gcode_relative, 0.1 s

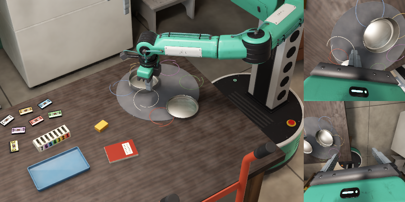R 639 -227 257, 0 0 -100, 0 -100 0, 110. L 713 73 74, 0 0 -100, -85 -53 0, 0. Camera 1527 1210 1393, -42 -57 -71, -80 60 -2

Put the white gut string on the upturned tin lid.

T1 G91 G1 X-0.1 Y0.4 Z0.1
T2 G91 G1 X-17.8 Y13.0 Z-3.0 A0.0 B-0.1 C0.6 S0.3
